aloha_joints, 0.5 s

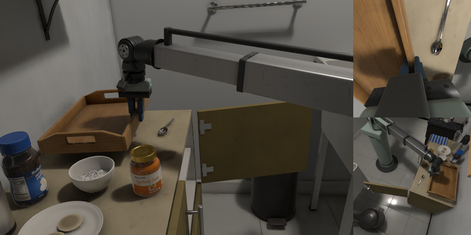R joints 28 96 232 232 2 -92 60, 915 -445 877, 7 0 -100, -100 -4 -7, 16. Camera 641 458 1277, 15 -90 -41, -99 -12 -8
[0.483, 1.669, 0.232, 0.232, 0.035, -1.612, 1.051, 0.17]

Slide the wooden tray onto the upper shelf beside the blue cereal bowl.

[0.511, 1.676, 0.206, 0.206, 0.055, -1.589, 1.024, 0.00]
